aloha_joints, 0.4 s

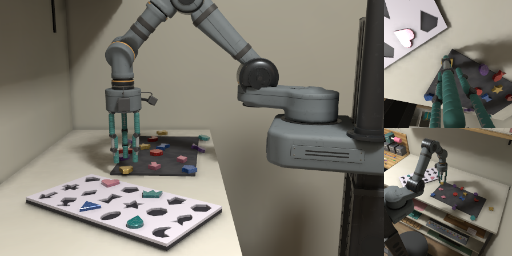R joints 18 -33 35 103 -13 49 -84, 571 49 876, 0 0 -100, 100 -7 0, 46. Torso joints 730. Base. Camera 73 1086 1197, 27 -94 -20, -96 -28 0
[0.312, -0.573, 0.615, 1.799, -0.220, 0.852, -1.463, 0.36, 0.730, 0.000, 0.000, 0.000]

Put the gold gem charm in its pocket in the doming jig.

[0.312, -0.574, 0.619, 1.801, -0.220, 0.844, -1.457, 0.36, 0.730, 0.000, 0.000, 0.000]
